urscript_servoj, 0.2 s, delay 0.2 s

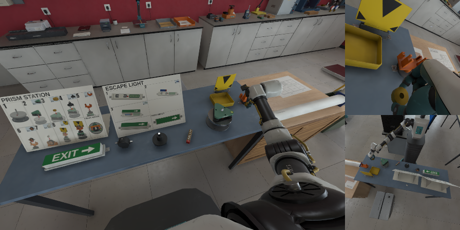R joints 25 47 67 29 -62 20, 493 -643 111, 0 -2 -100, 82 -57 2, 15, tips 15 25 124, 15 66 125, 6 45 63, -10 43 56, -22 41 51. Torso joints 433. Base. Camera 68 -30 674, 63 -19 -75, -30 -96 0
servoj([0.4310, 0.8195, 1.1712, 0.5004, -1.0863, 0.3532])
rq_move(215)
set_thumb([0.015, 0.025, 0.124])
set_index([0.015, 0.066, 0.125])
set_middle([0.006, 0.045, 0.063])
set_ring([-0.010, 0.043, 0.056])
set_little([-0.022, 0.041, 0.051])
set_torso([0.433])
set_base([0.000, 0.000, 0.0000])

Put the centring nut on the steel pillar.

servoj([0.3877, 0.8493, 1.3966, 0.6860, -1.1674, 0.1523])
rq_move(255)
set_thumb([0.016, 0.043, 0.119])
set_index([0.018, 0.049, 0.120])
set_little([-0.021, 0.041, 0.051])
set_base([0.000, 0.000, 0.0001])
